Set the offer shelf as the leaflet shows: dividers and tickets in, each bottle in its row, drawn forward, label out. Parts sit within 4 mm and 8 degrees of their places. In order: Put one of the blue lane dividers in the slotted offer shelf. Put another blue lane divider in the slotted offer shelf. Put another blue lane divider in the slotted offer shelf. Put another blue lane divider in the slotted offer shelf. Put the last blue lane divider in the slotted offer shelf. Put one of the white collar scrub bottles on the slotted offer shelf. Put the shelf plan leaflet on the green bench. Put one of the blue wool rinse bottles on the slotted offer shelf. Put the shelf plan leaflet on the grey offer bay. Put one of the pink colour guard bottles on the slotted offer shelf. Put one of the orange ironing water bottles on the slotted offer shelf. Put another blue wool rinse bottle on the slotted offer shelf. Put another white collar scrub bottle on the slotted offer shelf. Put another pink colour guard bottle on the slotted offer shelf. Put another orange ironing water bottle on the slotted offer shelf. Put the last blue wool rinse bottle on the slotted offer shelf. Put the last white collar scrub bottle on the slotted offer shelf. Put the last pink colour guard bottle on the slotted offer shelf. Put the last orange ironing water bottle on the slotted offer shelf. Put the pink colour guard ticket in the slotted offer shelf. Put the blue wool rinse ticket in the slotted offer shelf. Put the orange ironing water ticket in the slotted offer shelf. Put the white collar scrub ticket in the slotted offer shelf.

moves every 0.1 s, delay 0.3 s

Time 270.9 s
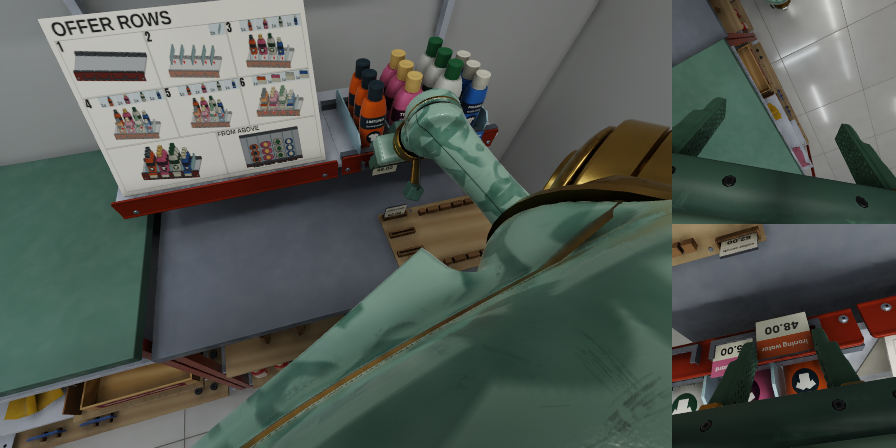C556 R526611370486585552403500475055e583598303 L381530227500600500459500409110e392502161 E459556

R499499502
hold
hold
hold
hold
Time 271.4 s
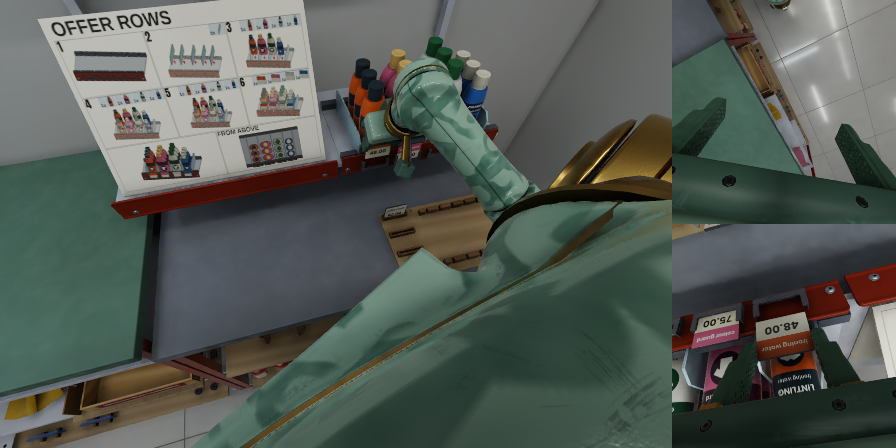C556 R523607374486585552403500475055e581597307 L381530227500600500459500409110e392502161 E459556

R499500499
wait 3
R500500501
R500502501
R499502501
R499502501499500500500
R500503501
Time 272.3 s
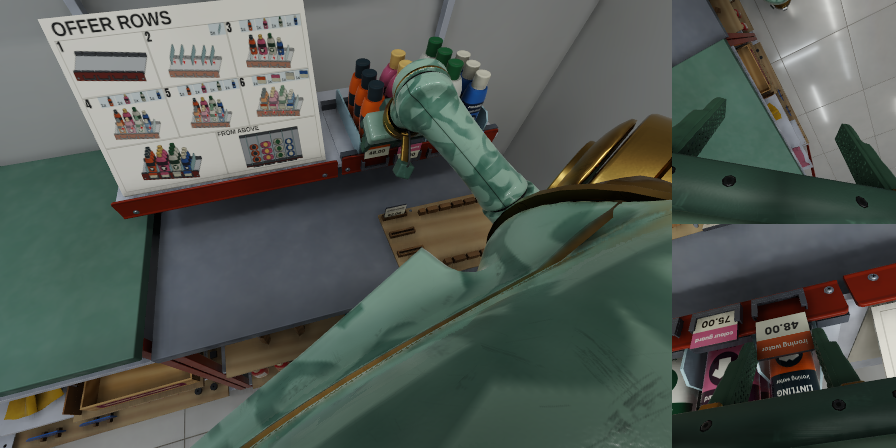C556 R523607374486585552403500475055e580597307 L381530227500600500459500409110e392502161 E459556

R500504500
R500504500
R500504500
R500505500
R500505500
